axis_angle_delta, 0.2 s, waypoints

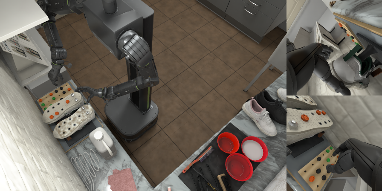R 410 -176 182, -1 0 -100, 98 21 -1, 18, tips 13 18 105, 12 61 105, 5 36 62, -8 33 55, -18 33 50. L 359 -29 123, 100 -4 7, 4 100 0, 81, tips 14 25 95, 17 -93 102, 3 -95 103, -10 -92 100, -23 -90 84. Base. Camera 463 710 1271, -32 -37 -87, -76 65 0

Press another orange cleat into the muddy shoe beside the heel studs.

right position: -2.3 -1.8 -6.3; rotation: -0.08 -0.09 -0.99 3.5; gripper: 1.8; thumb: 0.0 0.0 0.0; index: 0.0 0.0 0.0; middle: 0.0 0.0 -0.1; ring: 0.0 0.0 0.0; little: 0.0 0.0 0.0
left position: -4.9 2.0 -0.3; rotation: 0.13 0.09 0.99 0.5; thumb: -0.1 -0.1 0.0; index: 0.0 -0.4 -0.2; middle: 0.0 -0.3 -0.2; ring: 0.0 -0.6 -0.3; little: 0.0 -0.5 -0.4
base: 0.0 0.0 0.0
